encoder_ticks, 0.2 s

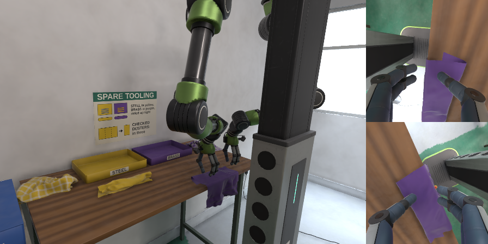R joints -49 -39 114 -36 -65 -100, 205 -150 914, -8 2 -100, -95 31 8, 38, tips 0 -29 145, 12 27 147, -12 27 147. L joints -66 -28 109 -31 -70 -106, 194 45 911, -15 0 -99, 99 0 -15, 38, tips 0 28 145, 12 -27 147, -12 -27 147. Torso joints 839. Base. Camera -430 777 1344, 73 -66 -21, -66 -75 4
1491,1606,3348,1640,1306,907,38,0,-29,145,12,27,147,-12,27,147,1293,1735,3286,1700,1247,843,38,0,28,145,12,-27,147,-12,-27,147,839,0,0,2048

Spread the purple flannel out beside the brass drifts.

1529,1613,3336,1636,1385,818,38,0,-29,145,12,27,147,-12,27,146,1311,1746,3261,1663,1280,850,38,0,28,145,12,-27,147,-12,-27,146,839,0,0,2048
